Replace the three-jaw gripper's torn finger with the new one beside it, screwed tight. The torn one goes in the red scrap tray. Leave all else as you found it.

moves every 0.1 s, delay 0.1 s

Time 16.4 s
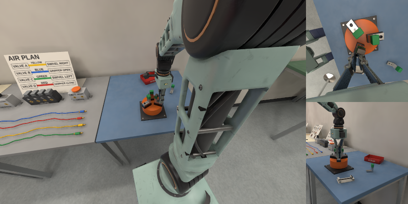C548 R511615351500600499477501597009e518504275

R500500501500544500500
R500500500501554500500
R500500500500556500500
R500500500500554500500
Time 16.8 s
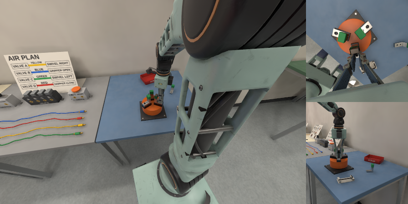C548 R511615351500600500540500591013e518504274

R500501500500550500500
R500500499500532500500
R500500500500507500487
R500500500500478500500
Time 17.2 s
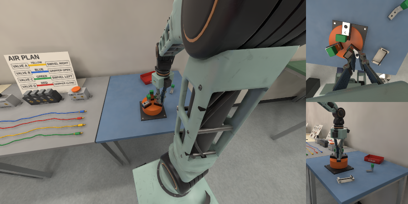C548 R511615351500600500584500554013e518504274

R500500500500456500500
R500500500500447500500
R500500500500445500500
R500500500500445500500
